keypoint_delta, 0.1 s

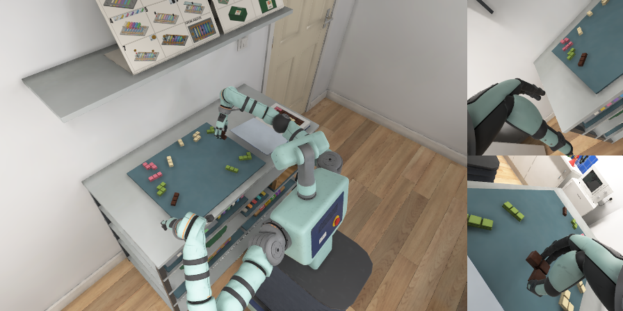R -25 1040 1094, 5 100 8, -51 10 -86, 39, tips 13 13 104, 18 65 105, 3 65 106. L -165 938 481, 0 100 0, 80 0 -60, 81, tips 13 10 103, 18 -89 104, 3 -90 105. Base. Camera 1134, 2 74 67, 100 -3 0

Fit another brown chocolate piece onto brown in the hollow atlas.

R530500542497499490510498517t500505499i500498499m500498499 L500500500
